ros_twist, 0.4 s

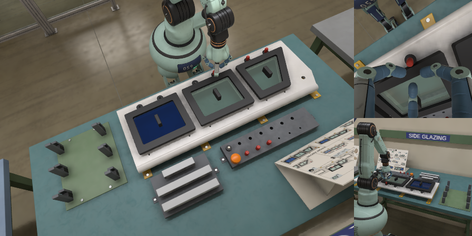R 273 26 107, 0 0 -100, 88 48 0, 29, tips 0 -22 132, 19 11 132, -19 11 132. Base. Camera 809 -328 866, -46 11 -88, 43 90 -11

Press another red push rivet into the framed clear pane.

twist: {linear: {x: 0.203, y: 0.015, z: 0.003}, angular: {x: 0.00, y: 0.00, z: 0.00}}
gripper: {position: 0.029}
thumb: {thumb_x: 0.000, thumb_y: 0.000, thumb_z: 0.000}
index: {index_x: 0.000, index_y: 0.000, index_z: 0.000}
middle: {middle_x: 0.000, middle_y: 0.000, middle_z: 0.000}
cmd_vel: {linear: {x: 0.000, y: 0.000}, angular: {z: 0.000}}
